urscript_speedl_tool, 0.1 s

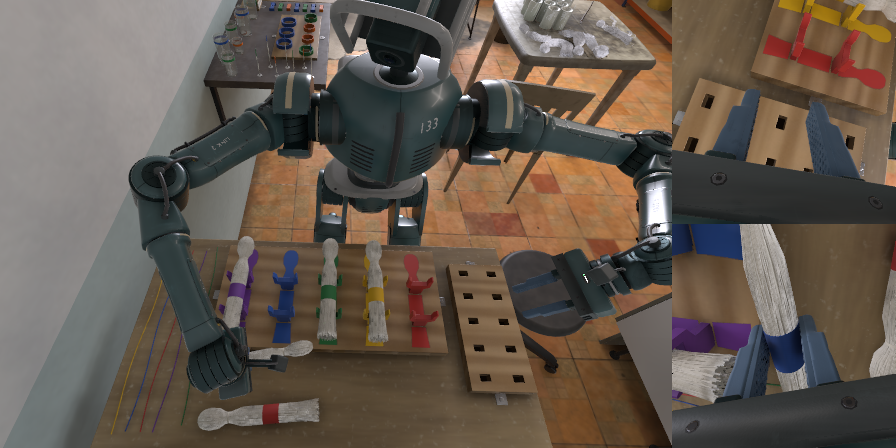R -170 720 152, -3 97 23, 21 23 -95, 25. L 373 594 234, -70 71 -5, -7 0 100, 39. Base. Camera 771, 2 83 56, 100 -2 0

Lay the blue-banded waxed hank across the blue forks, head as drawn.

speedl(in_tool([0.036, -0.061, -0.094, -0.14, -0.07, -0.73]), a=5) # right
rq_move(254) # right
speedl(in_tool([0.000, 0.000, 0.000, 0.00, 0.00, 0.00]), a=5) # left
rq_move(164) # left
set_base([0.000, 0.000, 0.00])
